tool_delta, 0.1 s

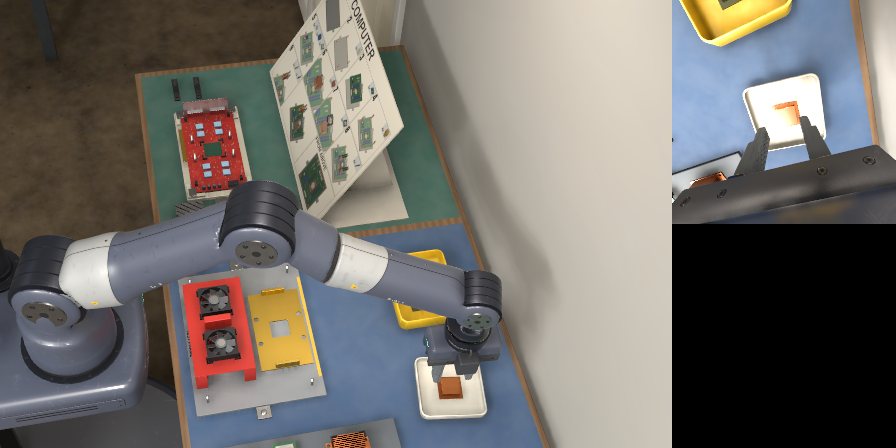R 270 1389 741, -1 100 0, 99 1 13, 42. Base. Camera 2269, 5 80 60, 100 -6 0

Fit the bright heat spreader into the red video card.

R500502506500500503500 B500500500
